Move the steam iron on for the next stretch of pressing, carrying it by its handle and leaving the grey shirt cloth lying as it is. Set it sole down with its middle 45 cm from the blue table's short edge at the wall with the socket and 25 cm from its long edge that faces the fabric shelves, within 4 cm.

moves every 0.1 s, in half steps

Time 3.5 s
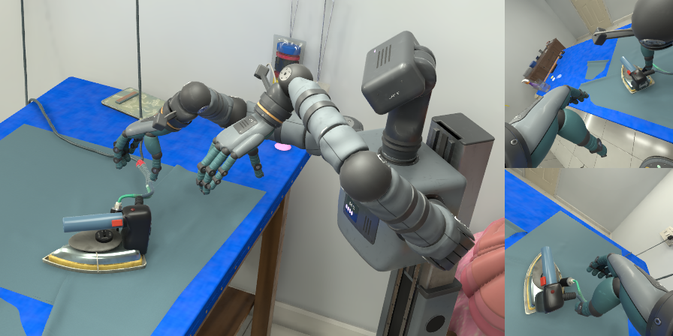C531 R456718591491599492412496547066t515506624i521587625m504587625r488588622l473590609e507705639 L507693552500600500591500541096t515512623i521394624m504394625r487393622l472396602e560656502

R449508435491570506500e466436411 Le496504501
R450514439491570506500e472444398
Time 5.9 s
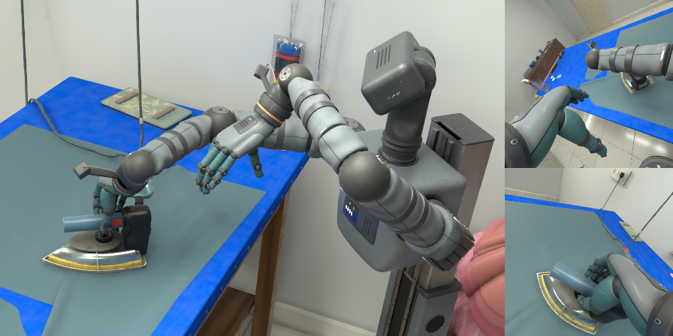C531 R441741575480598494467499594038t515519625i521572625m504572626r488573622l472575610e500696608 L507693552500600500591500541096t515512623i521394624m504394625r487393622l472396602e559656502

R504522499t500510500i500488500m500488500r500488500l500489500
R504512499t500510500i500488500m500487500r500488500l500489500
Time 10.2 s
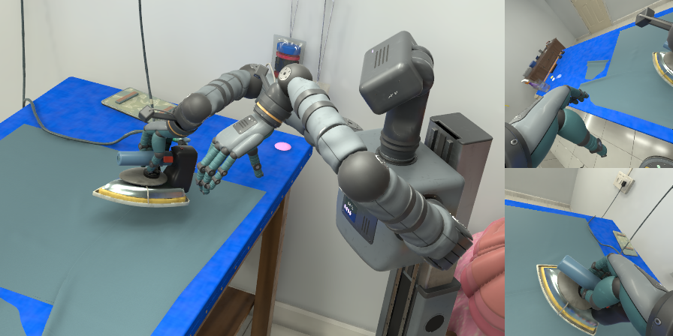C531 R462729617481598489449499586007t516534623i522559625m505555623r487555621l471563609e518691655 L506693552500600500591500541096t515512623i521394624m504394625r487393622l472396602e560656502

R544486580502488500500e565528566
R542490581502490500500
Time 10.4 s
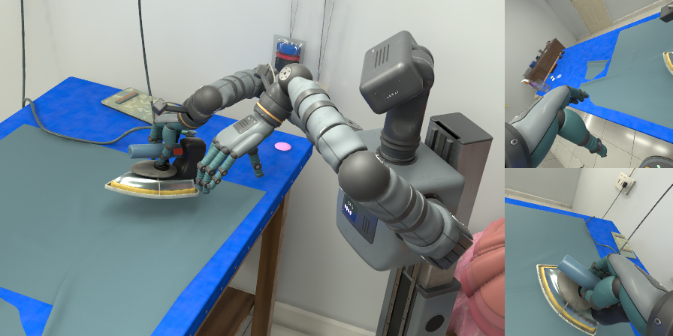C531 R467729626482598489445499584007t516534623i522559625m505555623r487555621l471563609e525694662 L506693552500600500591500541096t515512623i521394624m504394625r487393622l472396602e560656502

R541500577500492500500
R540508571500494500500
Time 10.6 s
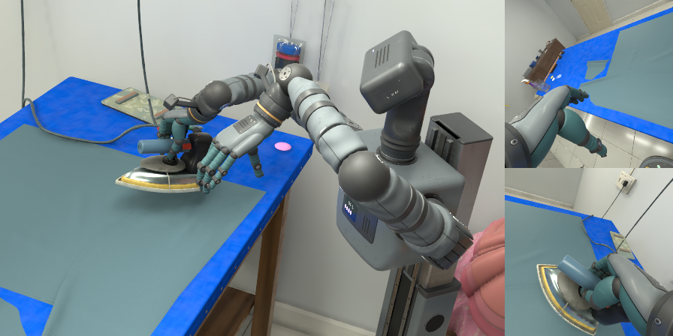C531 R471731634482598488443500582007t516534623i522559625m505555623r487555621l471563609e534699669 L506693552500600500591500541096t515512623i521394624m504394625r487393622l472396602e560656502

R527520547
R513524520
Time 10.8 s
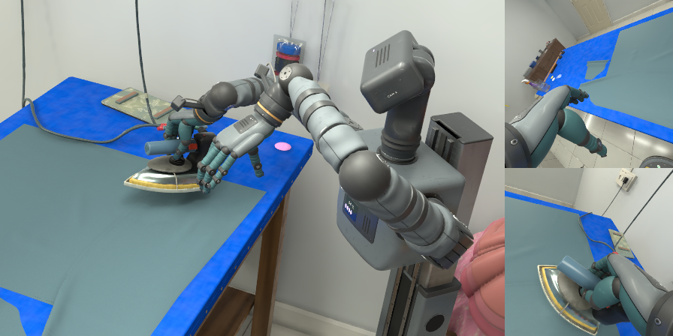C531 R474736639483598488442500582007t516534623i522559625m505555623r487555621l471563609e541702672 L507693552500600500591500541096t515512623i521394624m504394625r487393622l472396602e560656502

R502524502
R499520494
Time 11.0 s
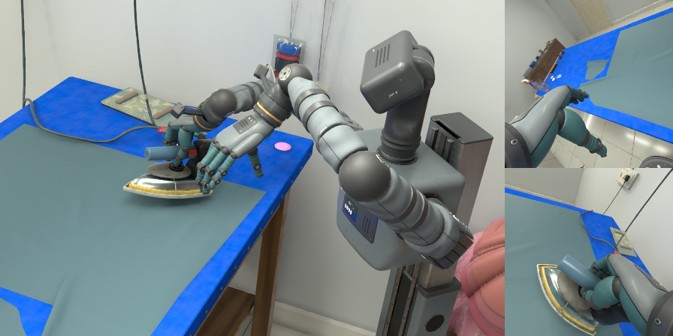C531 R473740639483598488442500582007t516534623i522559625m505555623r487555621l471563609e542703672 L506693552500600500591500541096t515512623i521394624m504394625r487393622l472396602e560656501

R499514494
R497508495
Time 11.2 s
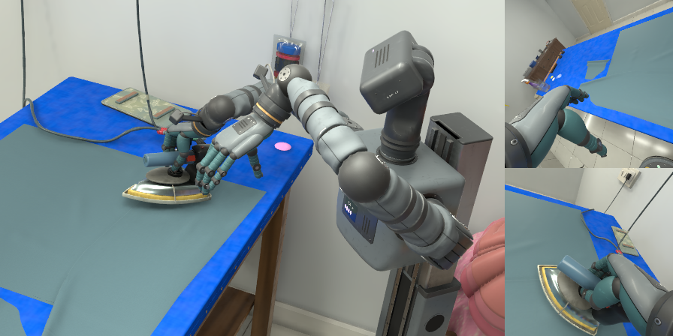C531 R473743638483598488442500582007t516534623i522559625m505554623r487555621l472562609e542703672 L506693552500600500591500541096t515512623i521394624m504394625r487393622l472396602e560656501

R497502495502500500500
R501502496
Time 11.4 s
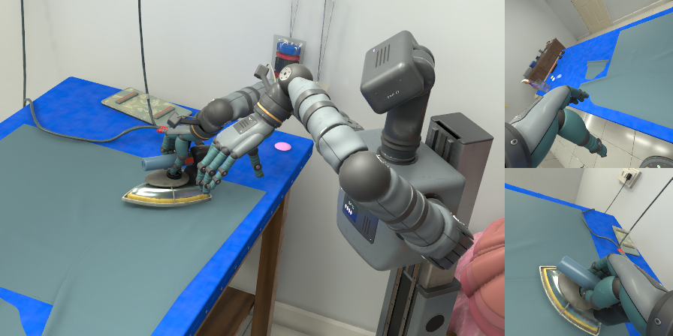C531 R472744637483598489442499582007t516534623i522559625m505554622r487554621l472561609e541702672 L507693552500600500591500541096t515512623i521394624m504394625r487393622l472396602e560656502

hold
R504492501
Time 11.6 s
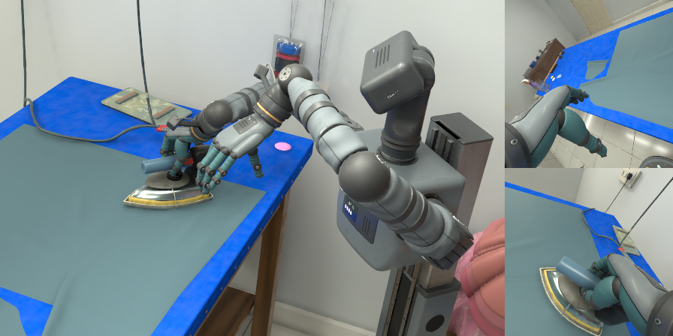C531 R472745637483598489442499582007t516534623i522559625m505554622r487553620l472561609e541702672 L506693552500600500591500541096t515512623i521394624m504394625r487393622l472396602e560656502

hold
hold
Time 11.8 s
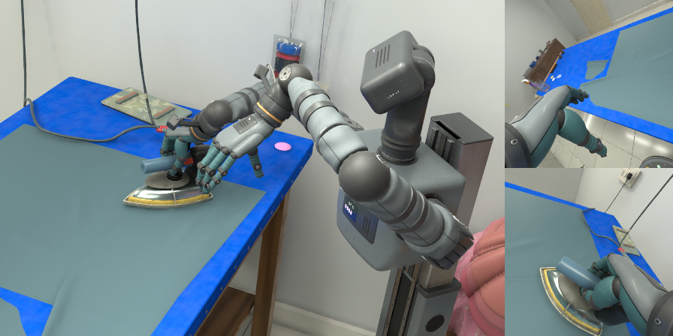C531 R472745637483598489442499582007t516534623i522559625m505554622r487553620l472561609e541702672 L506693552500600500591500541096t515512623i521394624m504394625r487393622l472396602e560656502

R504486499t502524490i498486495r500498500l500499500
R502496500t501511496i499493498m500499500r500499500
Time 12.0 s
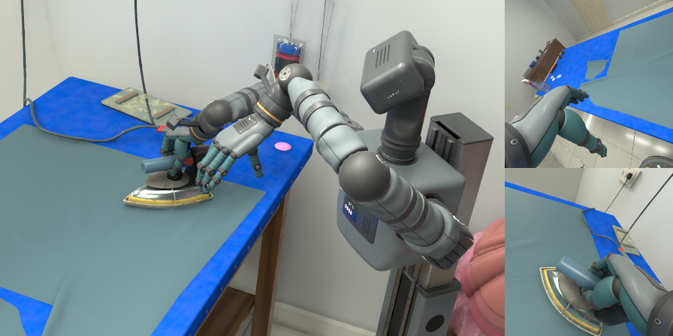C531 R472745637483598489442499582007t516534623i522559625m505554622r487553621l472561609e541702672 L506693552500600500591500541096t515512623i521394624m504394625r487393622l472396602e560656502

R502494500t500499500i501500500m500501500r500501500l500501500
R506490499i501500500r500502500
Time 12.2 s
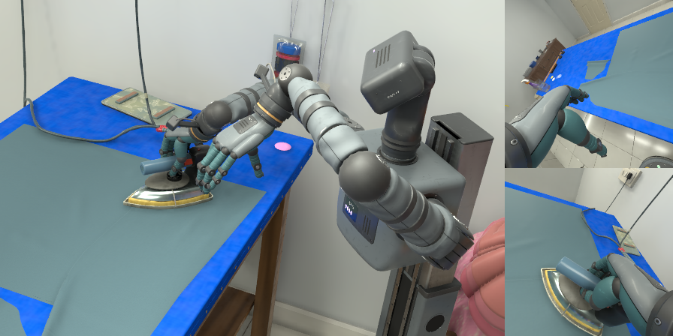C531 R472745637483598489443499582011t517532623i523561626m505555623r487553621l472561609e541702672 L506693552500600500591500541096t515512623i521394624m504394625r487393622l472396602e560656502

R506488499t500499500i500501500m500502500r500503500l500503500
R504488499t500500499i500500499m500501499r500503500l500503500
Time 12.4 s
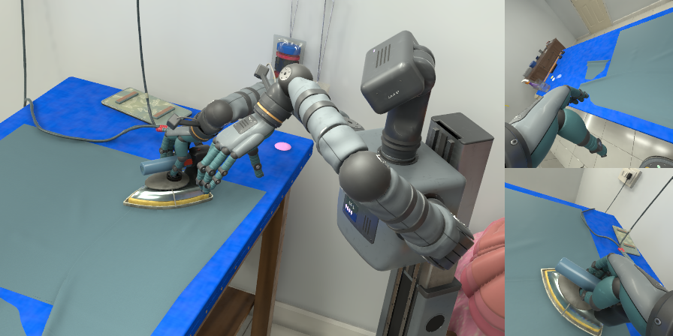C531 R472745638483598489442499582015t516530623i523564626m505557624r487556621l472563609e541702672 L507693552500600500591500541096t515512623i521394624m504394625r487393622l472396602e560656502

R504488499500500502500t500498499i500501499m500502499r500504500l500504500
Rt499491500i499508499m500512500r500512500l500511500
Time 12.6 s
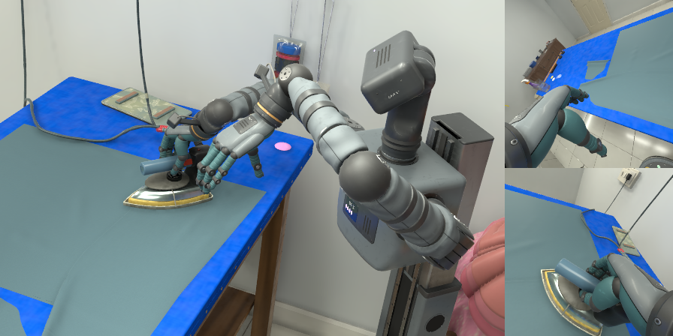C531 R472744638482598489443499582020t516528623i523565626m504561624r487559621l472565609e541702672 L507693552500600500591500541096t515512623i521394624m504394625r487393622l472396602e560656502

R503492497t499484501i499515499m500515500r500519500l500513501
R505494497t499477500i498522498m500522500r500524500l500516500
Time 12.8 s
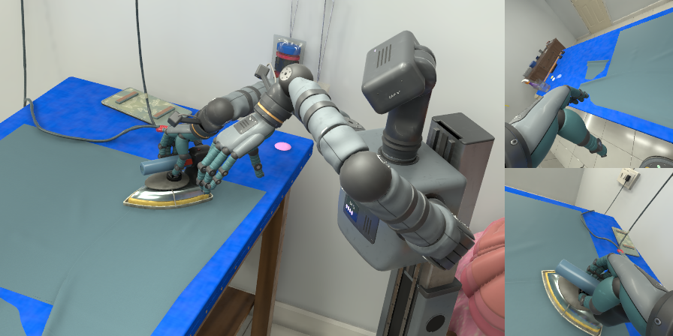C531 R472743637481598489442499582039t515519624i522575625m504571624r487571621l472575610e541702672 L507693552500600500591500541096t515512623i521394624m504394625r487393622l472396602e560656502

R504492499t499487501i498515500m500518501r501515500l501510500
R502486502t500495500i499506500m500509501r500509500l501507500
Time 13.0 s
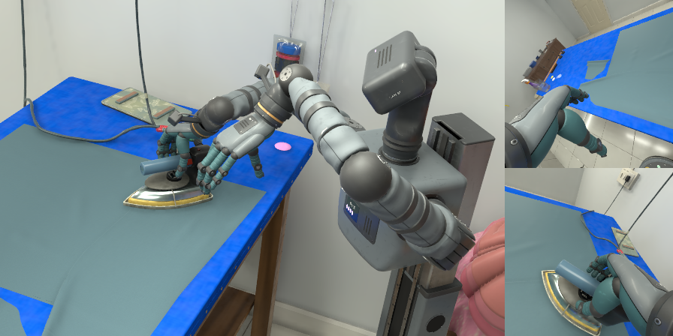C531 R472742637482598489442499582062t515508624i521586625m504584624r488582621l472582609e541702672 L507693552500600500591500541096t515512623i521394624m504394625r487393622l472396602e560656502

R504468501i500498501l500504500
R506450499t500502500l500503500
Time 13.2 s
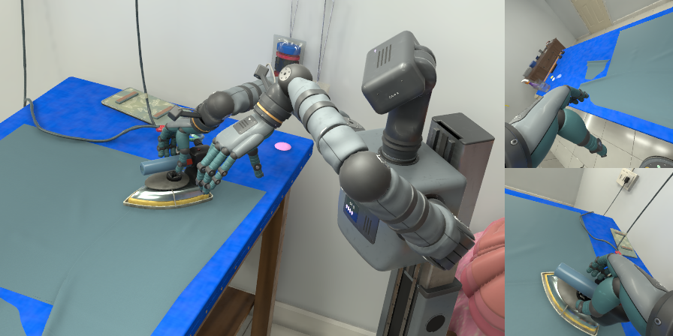C531 R472738638482598489443499582060t515510624i521584625m504584625r487584621l473585609e541702672 L506693552500600500591500541096t515512623i521394624m504394625r487393622l472396602e559656502

R507432496501500506500
R511420495503500514500
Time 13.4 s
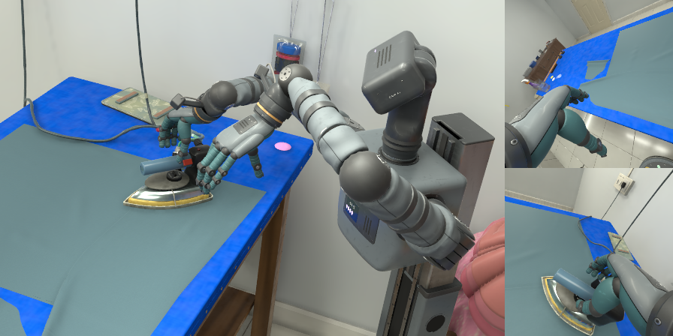C531 R472730637479597489443496582058t515510624i521583625m504584625r487584621l473586609e540701671 L507693552500600500591500541096t515512623i521394624m504394625r487393622l472396602e559656502

R523426493506500519500
R533438491507500521500
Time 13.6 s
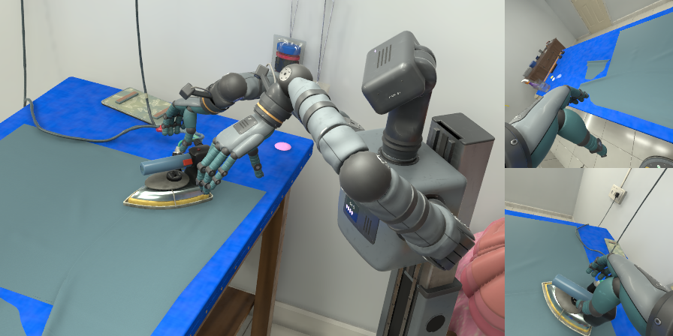C531 R475722637471595492443490582058t515510624i521583625m504584625r487584621l473586609e540701671 L507693552500600500591500541096t515512623i521394624m504394625r487393622l472396602e559656502

R535454490506500519500
R531468491505500513500
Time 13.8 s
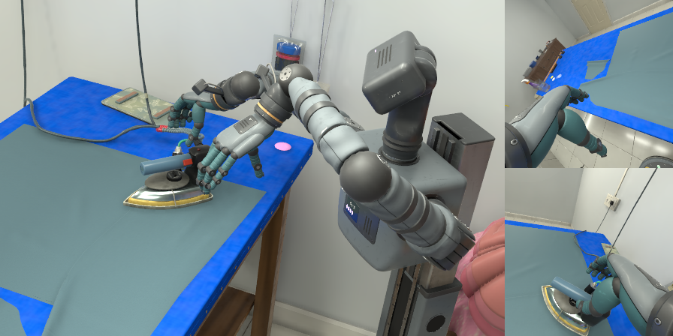C531 R478718636465593494444484581058t515510624i521583625m504584625r487584621l473586609e541701672 L507693552500600500591500541096t515512623i521394624m504394625r487393622l472396602e559656502

R519484494502500508500
R508494498
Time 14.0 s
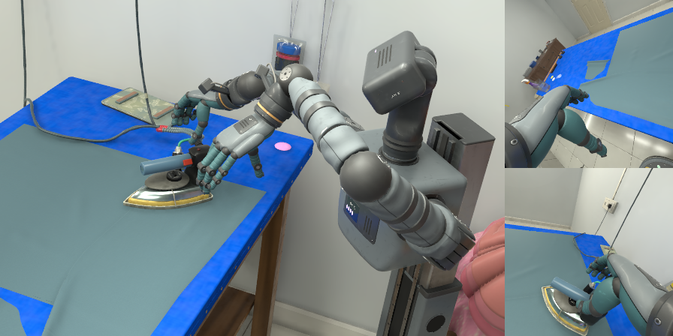C531 R479716635463593494444483581058t515510624i521583625m504584625r487584621l473586609e541701672 L507693552500600500591500541096t515512623i521394624m504394625r487393622l472396602e559656502

hold
hold
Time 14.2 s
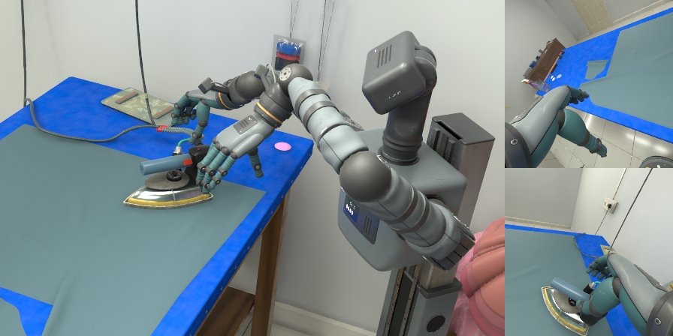C531 R479716635463593494444483581058t515510624i521583625m504584625r487584621l473586609e541701672 L507693552500600500591500541096t515512623i521394624m504394625r487393622l472396602e559656502

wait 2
R503500497
R501502496
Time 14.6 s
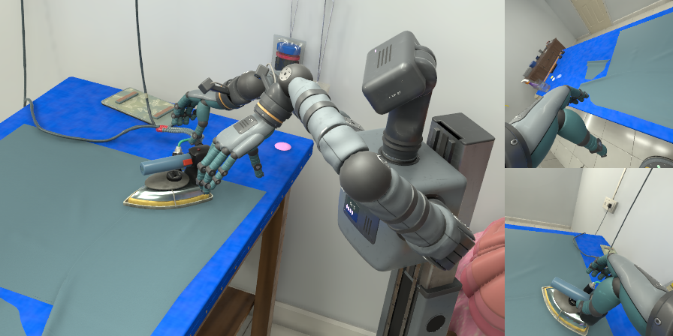C531 R479717635463593494444483581058t515510624i521583625m504584625r487584621l473586609e541701672 L507693552500600500591500541096t515512623i521394624m504394625r487393622l472396602e559656502

hold
hold
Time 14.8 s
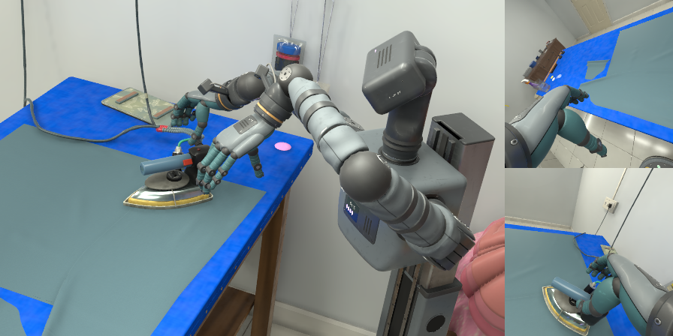C531 R479717635463593494444483581058t515510624i521583625m504584625r487584621l473586609e541701672 L507693552500600500591500541096t515512623i521394624m504394625r487393622l472396602e559656502

hold
hold
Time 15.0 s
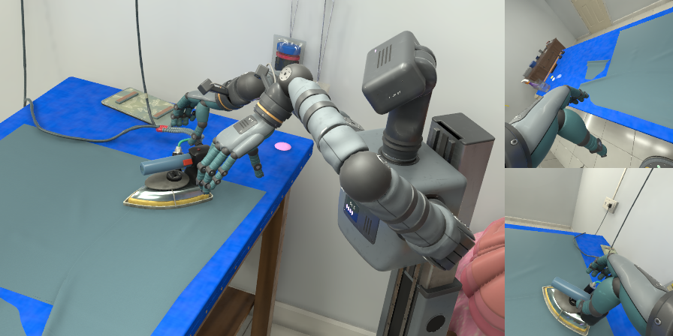C531 R479717635463593494444483581058t515510624i521583625m504584625r487584621l473586609e541701672 L507693552500600500591500541096t515512623i521394624m504394625r487393622l472396602e559656502

hold
hold
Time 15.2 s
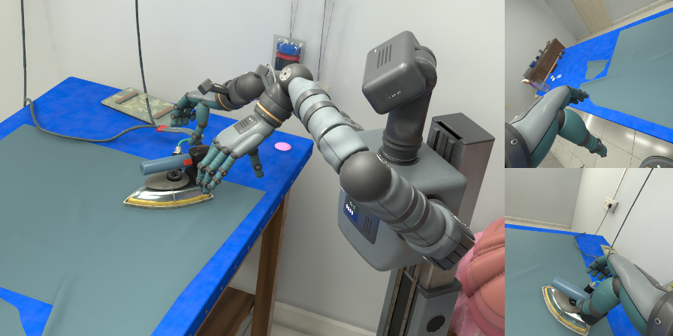C531 R479717635463593494444483581058t515510624i521583625m504584625r487584621l473586609e541701672 L507693552500600500591500541096t515512623i521394624m504394625r487393622l472396602e559656502

hold
hold
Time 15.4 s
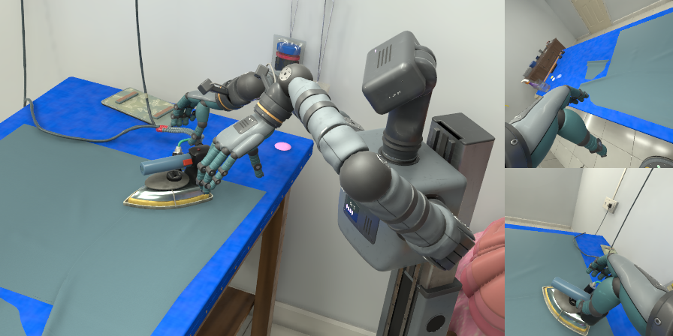C531 R479717635463593494444483581058t515510624i521583625m504584625r487584621l473586609e541701672 L507693552500600500591500541096t515512623i521394624m504394625r487393622l472396602e559656502

done
